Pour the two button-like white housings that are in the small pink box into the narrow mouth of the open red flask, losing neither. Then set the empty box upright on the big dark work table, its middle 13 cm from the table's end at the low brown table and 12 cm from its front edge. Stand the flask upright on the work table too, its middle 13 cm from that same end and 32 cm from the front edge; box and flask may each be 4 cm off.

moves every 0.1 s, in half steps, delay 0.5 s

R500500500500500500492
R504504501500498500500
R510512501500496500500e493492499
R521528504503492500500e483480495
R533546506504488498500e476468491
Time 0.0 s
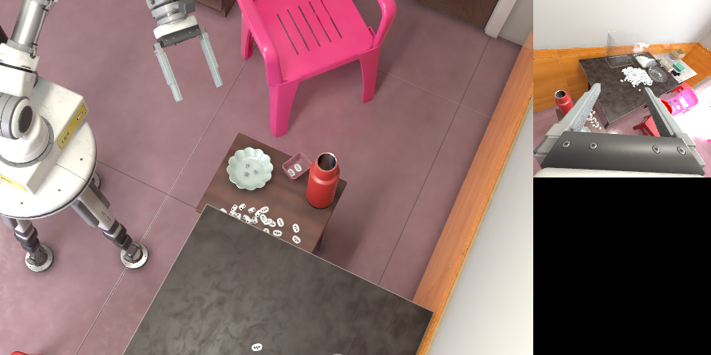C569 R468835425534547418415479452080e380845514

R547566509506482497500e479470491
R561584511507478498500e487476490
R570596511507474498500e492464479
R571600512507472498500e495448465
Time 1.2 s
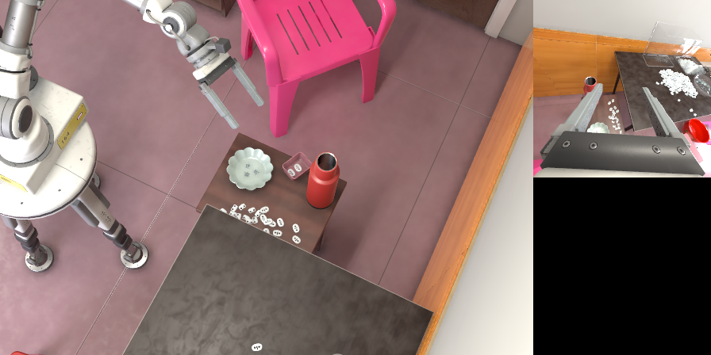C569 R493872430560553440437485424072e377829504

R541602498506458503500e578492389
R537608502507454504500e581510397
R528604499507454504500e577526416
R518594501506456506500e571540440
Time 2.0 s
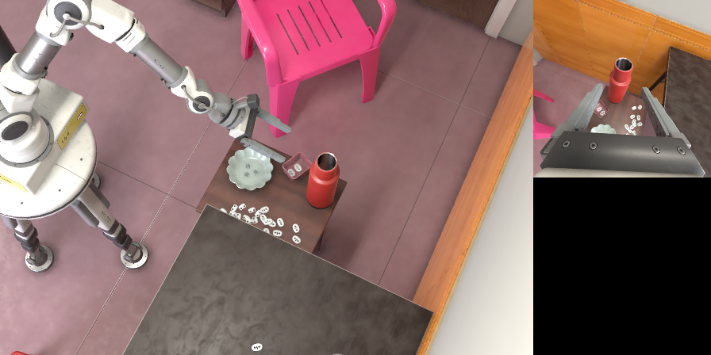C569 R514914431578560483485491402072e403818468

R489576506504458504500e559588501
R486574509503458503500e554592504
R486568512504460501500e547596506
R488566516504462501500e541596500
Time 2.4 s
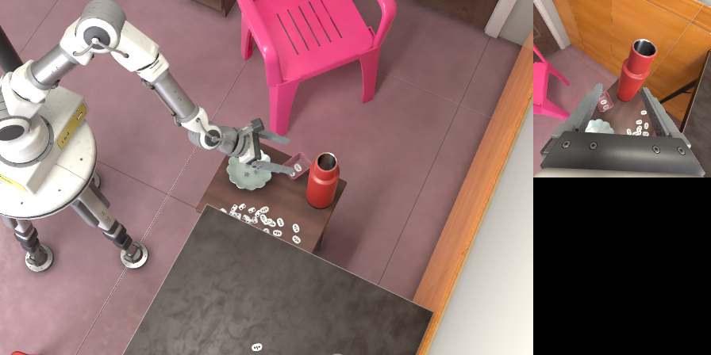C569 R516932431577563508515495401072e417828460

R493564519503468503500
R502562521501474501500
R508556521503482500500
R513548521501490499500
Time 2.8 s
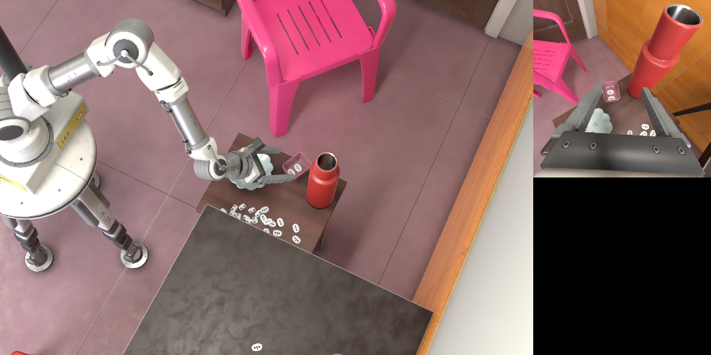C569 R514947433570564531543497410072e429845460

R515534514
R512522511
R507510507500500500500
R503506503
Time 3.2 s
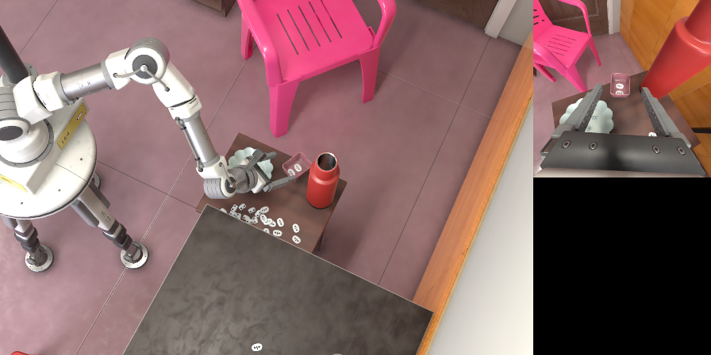C569 R513960436560565547561500421072e436862459

hold
hold
hold
R504506501
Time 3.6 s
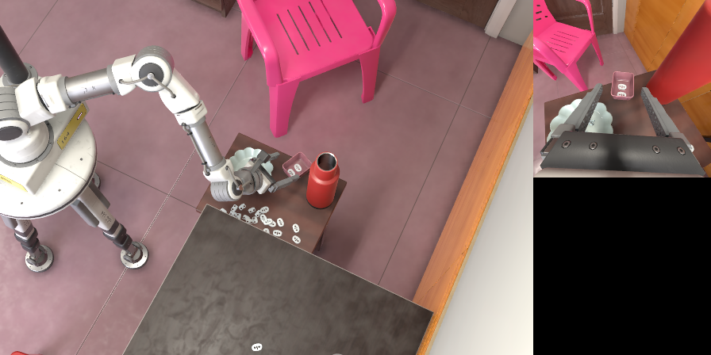C569 R515966439559564549563500423072e438869459

R510514504e503508494
R516530509e505522491
R523540514e507536493
R527550518e506544497
R529548519e504544498
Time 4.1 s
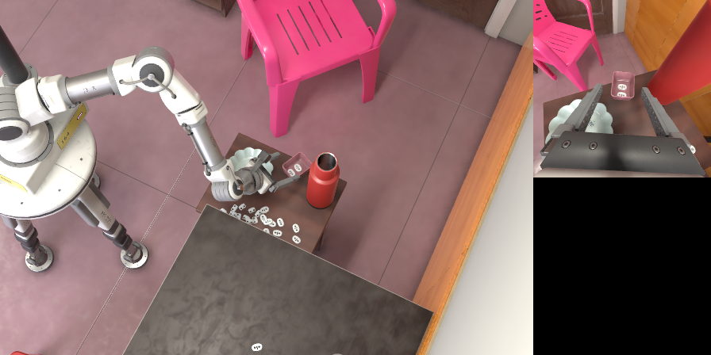C569 R515967439559564549563500423072e438870459

R523540516500502500500e504536496
R519530512500502500460
R512518508500500500460
R506510506500500500460
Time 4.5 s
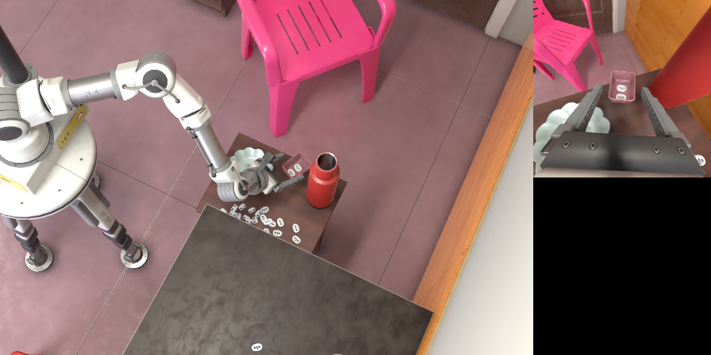C569 R519973442559564549563500423072e439874457

R501502501499500499460
R500502503499500499490
R499502501500500500490
R500502500500500500490
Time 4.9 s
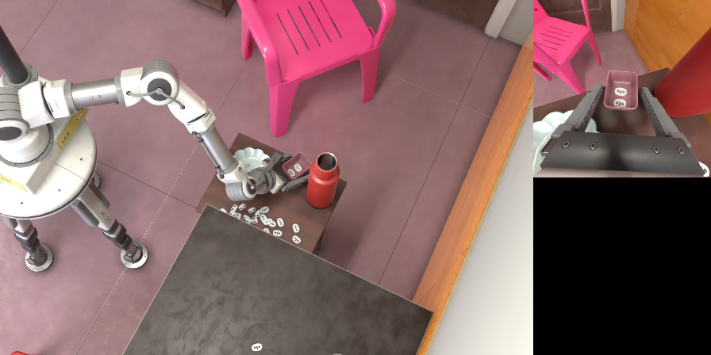C569 R524981445559564548563500422065e440881456

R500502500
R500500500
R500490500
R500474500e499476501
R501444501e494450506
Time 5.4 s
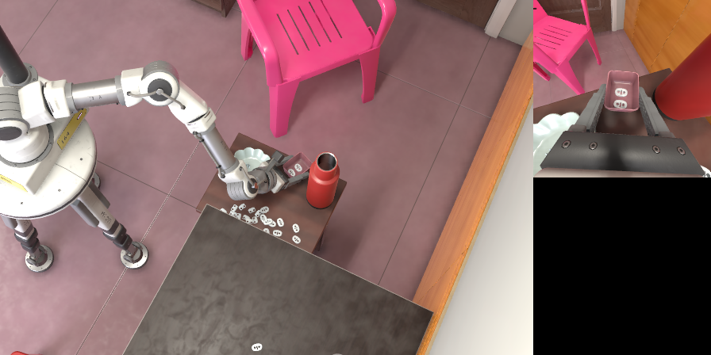C569 R524981445560564548563500422054e440883457

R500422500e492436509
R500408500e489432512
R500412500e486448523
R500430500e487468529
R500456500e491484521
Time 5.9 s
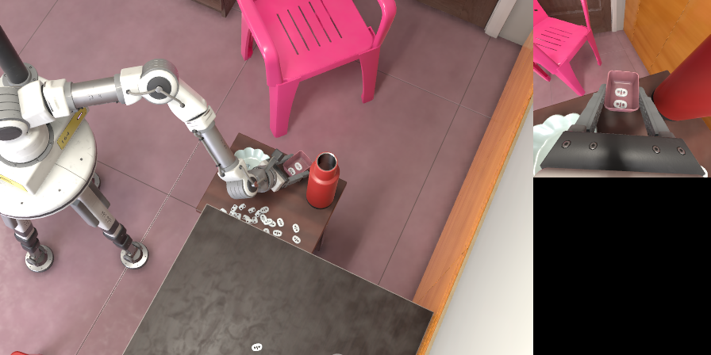C569 R524978445560564548563500422054e440881457

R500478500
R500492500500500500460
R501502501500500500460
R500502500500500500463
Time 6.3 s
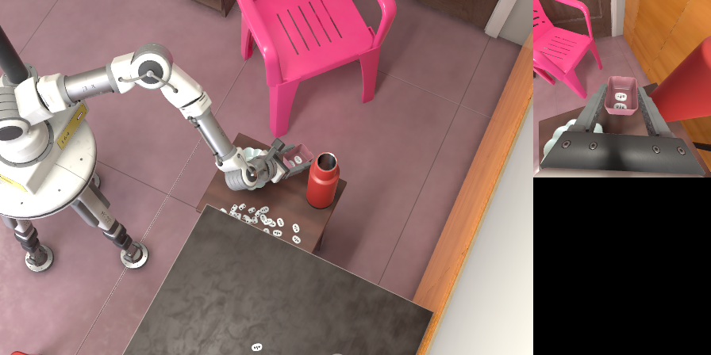C569 R524961445560564548563500422055e437868460

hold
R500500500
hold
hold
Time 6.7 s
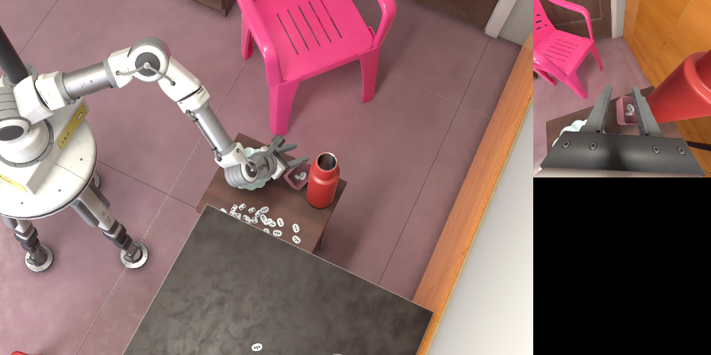C569 R524957445560564548563500422030e436866463

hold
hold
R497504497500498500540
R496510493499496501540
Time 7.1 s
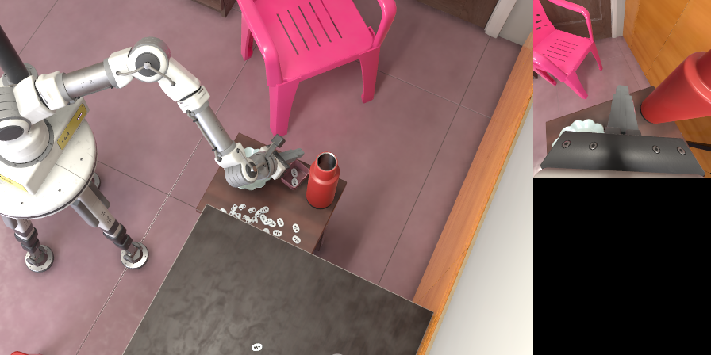C569 R524957445560564548563500422000e436866463

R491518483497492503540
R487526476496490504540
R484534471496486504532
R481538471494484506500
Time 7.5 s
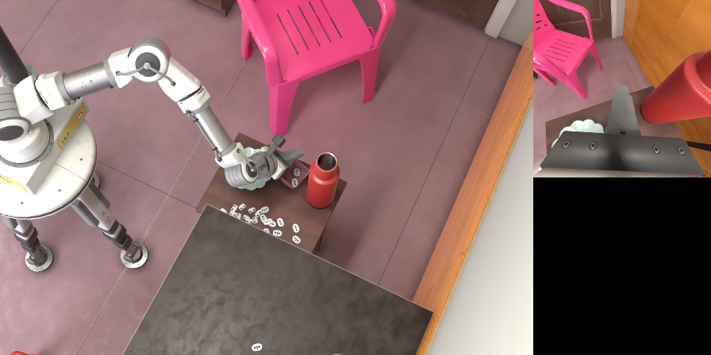C569 R524957445560564548563500422000e436866463

R482536469496486504500
R482530472496488504500
R490522479497490503500
R493514487497494503500
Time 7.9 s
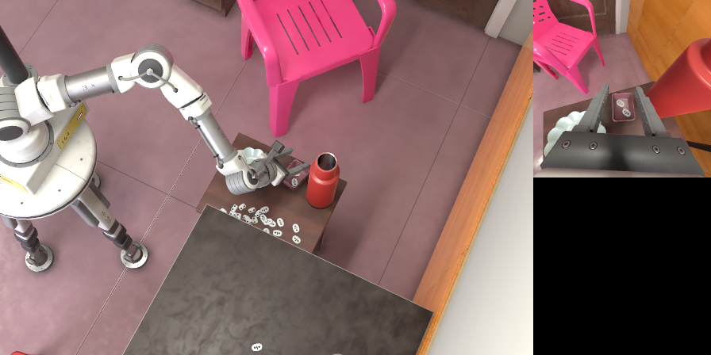C569 R522961442555567550567500426055e437869460

R497508494
hold
hold
hold
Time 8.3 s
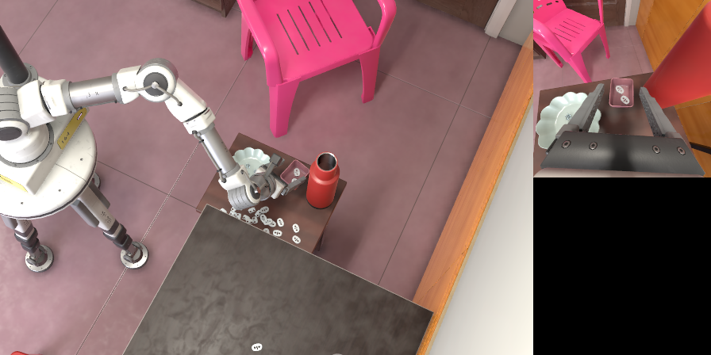C569 R519968436548570553574500433066e439875455

R501506501
R504512504500498500500
R507526510e504518490
R510536512e505524486
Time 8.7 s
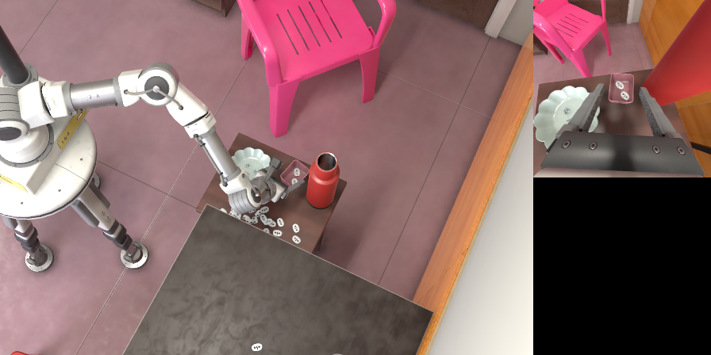C569 R518969435547571553575500434066e440877453

R512542514e505520480
R512542511e505516474
R510534510e505508472
R506528508500500500460e504504473
R506516506500500500460e501500482
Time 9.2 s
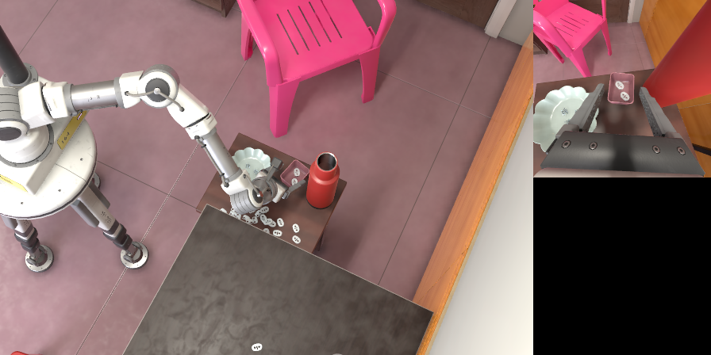C569 R519972436546571554576500435066e440879453

R503508503500500500460e501500490
R501506501500500500490
R499506501500500500490
R499506501500500500490
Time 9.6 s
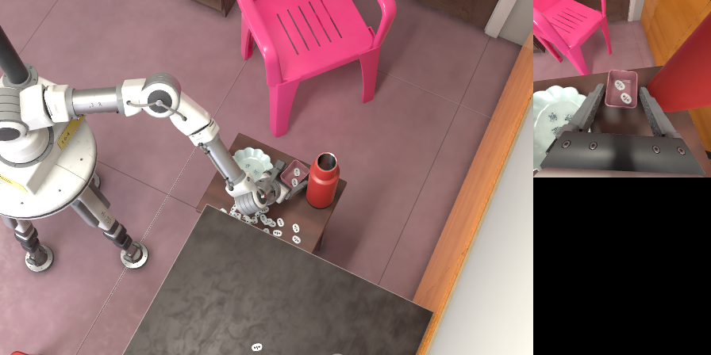C569 R521980438546571554576500435066e441882448

hold
hold
R499504501
R499498501
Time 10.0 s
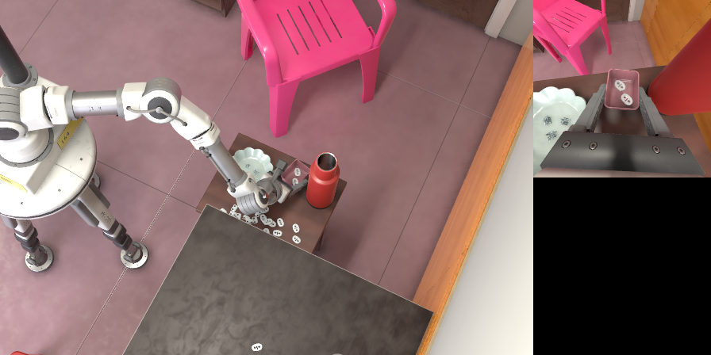C569 R522981439546570554576500435054e441882445

R497486503e499496516
R497464503e496484527
R496444502
R496430502
R496426502
R497428503
R496438502e489452512
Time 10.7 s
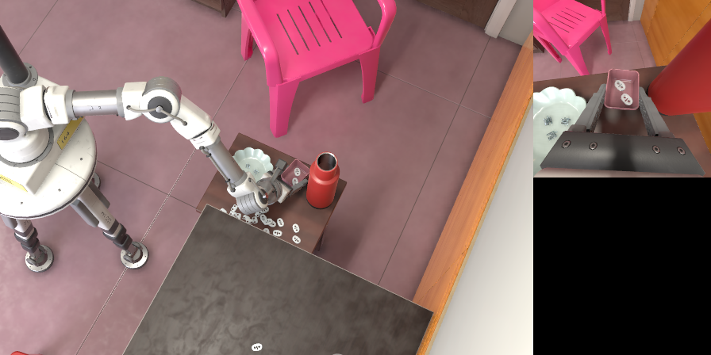C569 R522981439546570554576500435054e441882447

R497452503e493462502
R497470503
R500486500
hold
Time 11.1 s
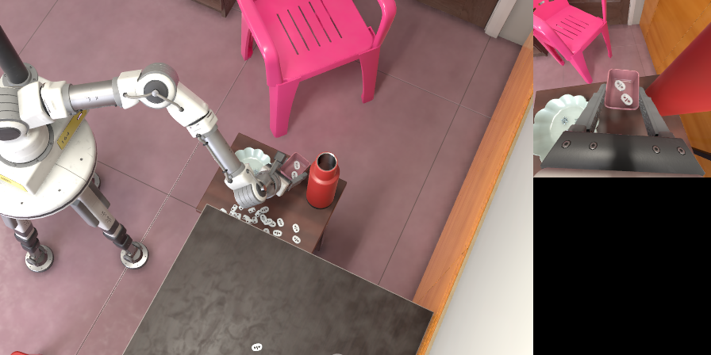C569 R521968439546570554576500435054e440873452

hold
R500500500
hold
R499496501501502501500
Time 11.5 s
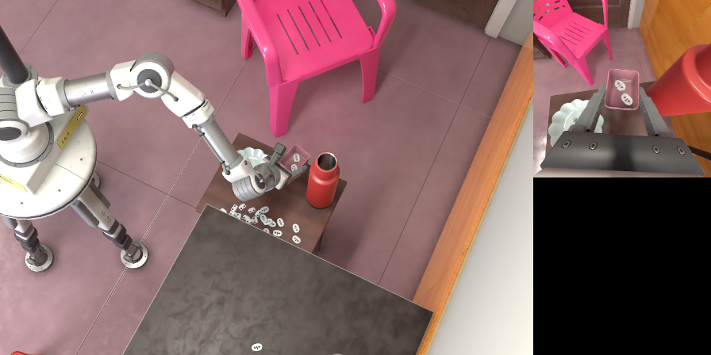C569 R520958440546570554576500435054e438866453

R499490501504506504500e499498507
R499476501510514510500e496498518
R499462501517522514500
R497448503525532521500
R497436503529540525500
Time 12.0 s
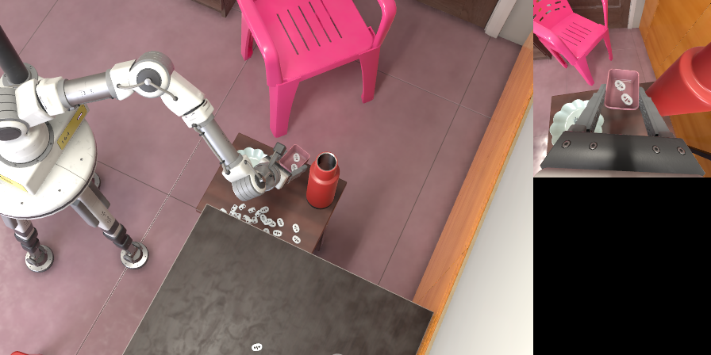C569 R520957440546570554576500435054e438865453

R497432506533544529500e485462519
R502432504533544529500e485466519
R504434504536546529500
R508432500536546529500e483466509
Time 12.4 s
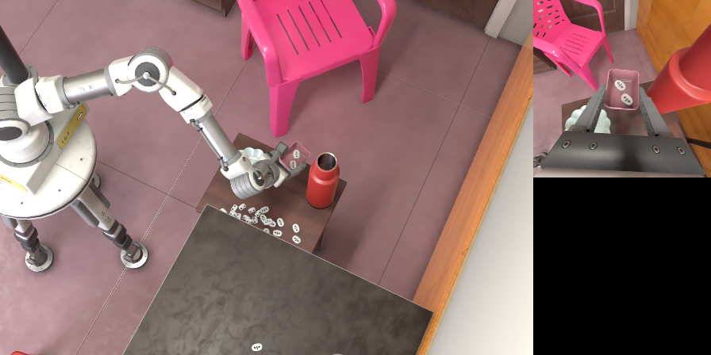C569 R520952440547569555568511427054e437864455

R511434500535546530500e486476515
R514432500535546530500
R516430498536546529500
R521434495536546529500
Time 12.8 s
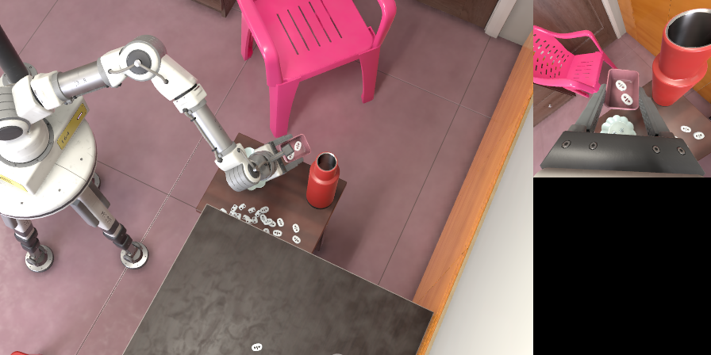C569 R520938441550567555538540417054e434856458

R528442494535546530500
R534452488533548529500
R539462485535548527500
R543474483536548529500e508514491
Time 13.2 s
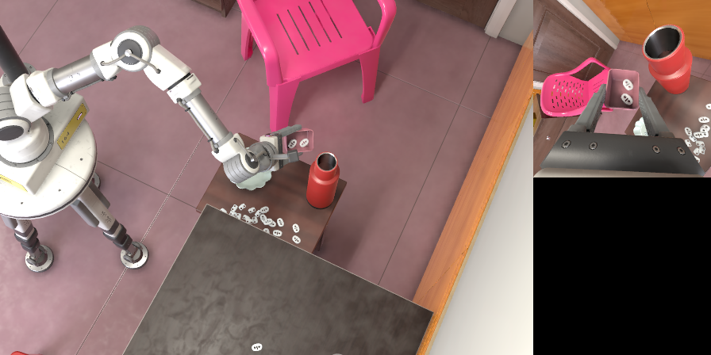C569 R522924441555564554501564423054e431850460

R543486483536546529500e514524491
R542492485536546529500
R539494485533544526500
R535498486527538523500
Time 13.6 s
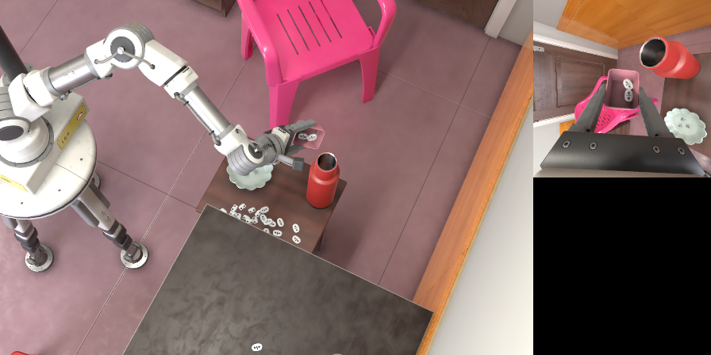C569 R528913439559563551464576446054e429844459

R525500491520528516500
R517500494514520511500
R510500496507510507500
R504500498503504503500
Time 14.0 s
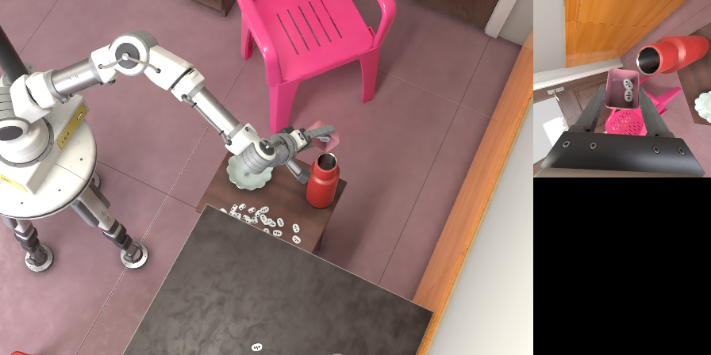C569 R537910436561563547437575481054e431848456

hold
hold
hold
R501500499503502500500
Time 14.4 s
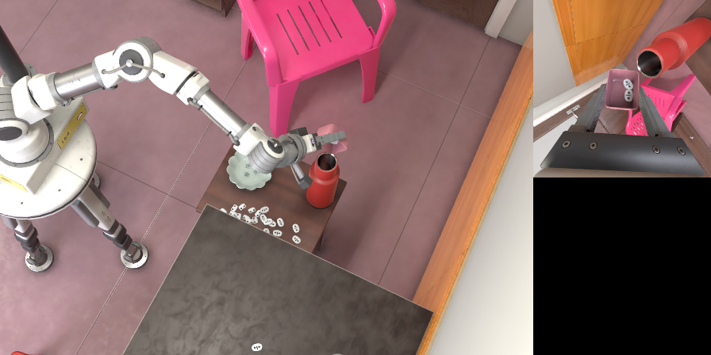C569 R541910434563564544427569503054e433850454

R500500497507502498500
R497502494511504497500
R497504494517506494500
R498504493520510494500e504510501
R498502490522510494500
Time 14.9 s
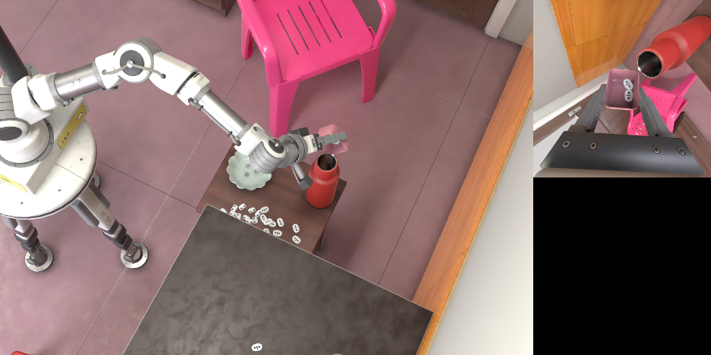C569 R542910434563564544427568504054e433851454

R497500492521508492500
R498498490522508491500
R498498493521506492500e506512494
R498498493520506494500
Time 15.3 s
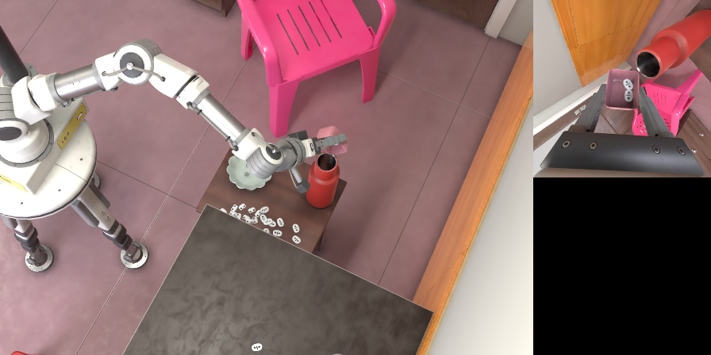C569 R541911433565560547428569512054e433851452

R498498496518506492500e506514500
R498494493518504492500
R498498493518504492500
R498498493518504492500e506514494
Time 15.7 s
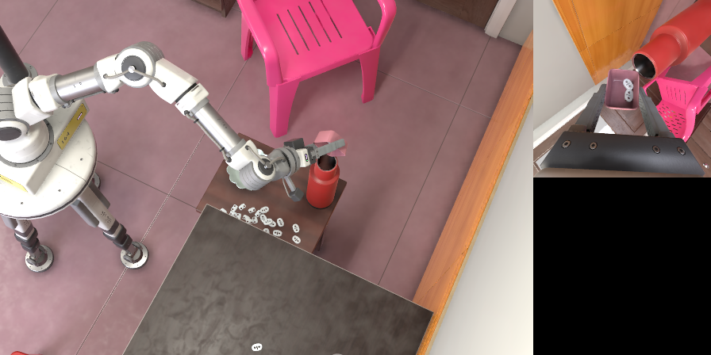C569 R541911431571549551433570527054e434852451

R497500494520504491500e507522501
R497500494520502491500
R497498492520504491500
R497498492521504490500
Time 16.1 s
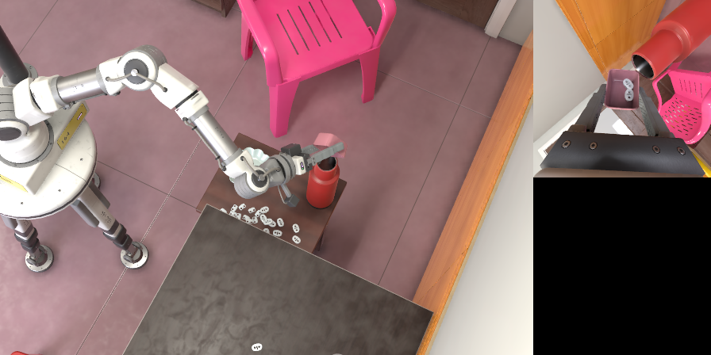C569 R541910430575539554438568538054e435854450

R496500493522502488500e507522490
R496500490524502489500e511534491
R496500490524502489500
R496500493521500490500
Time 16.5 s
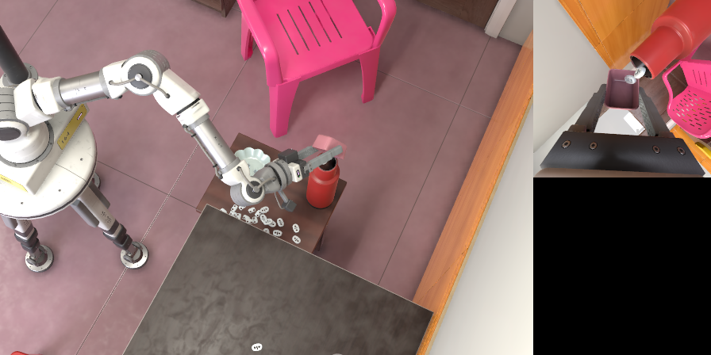C569 R540910429578527556442566549054e436858449

R497500494515500493500
R499500499508500494500
R500498500501498496500
R500498503493496496500
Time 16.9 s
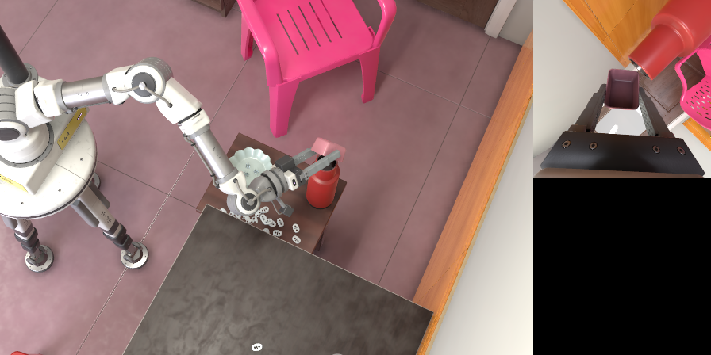C569 R539910427581513557448561559054e438862447

R502494507482492496500
R502490513472490492500
R503488514462486491500
R503488517454484487500
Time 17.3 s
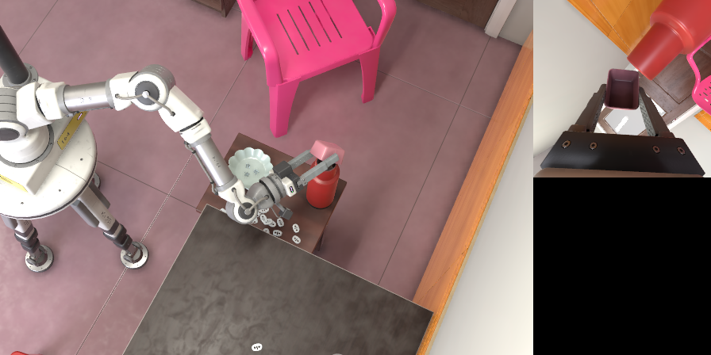C569 R539910426582502558452557566054e439865444

R505492518450480486500e497498509
R506496525447480486500e500496508
R508500524447480486500e499498513
R508504527446480484500
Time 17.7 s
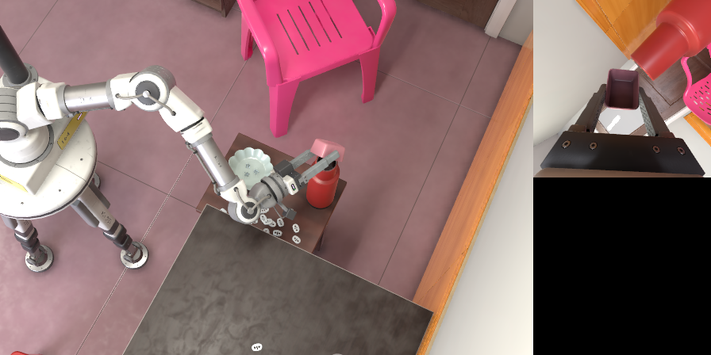C569 R539909427579505561451566557054e439865445

R509508525447480486500
R509508528447480486500
R511508527447480486500e496502527
R511508527447480486500e494490524
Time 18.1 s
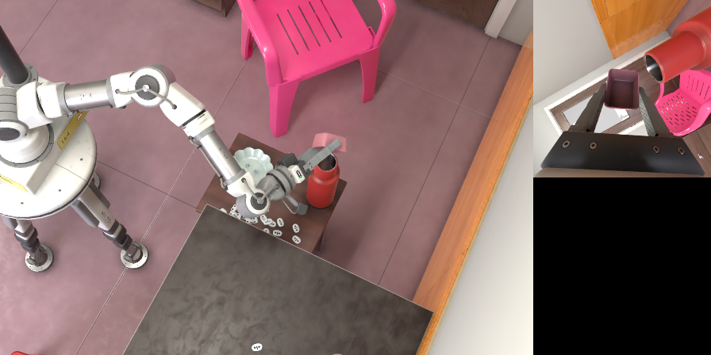C569 R540907431572520567453584525054e439865446

R511508524447480486500e492490526
R509508525447480486500e491488530
R511508524447480486500e489486531
R511504524450482486500
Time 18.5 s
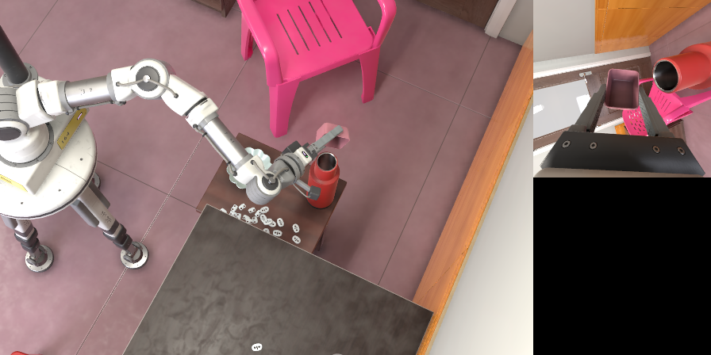C569 R542908436565538566461591486054e439867451

R509506520457484487500
R507506515466488490500e494498527
R506504508476490494500e493490513
R503500506484494496500e496488507
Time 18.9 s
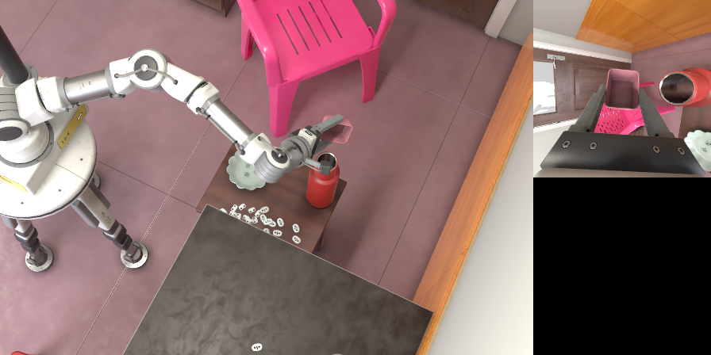C569 R544910442561555557475582449054e437865456

hold
hold
R500500500500500500500
hold
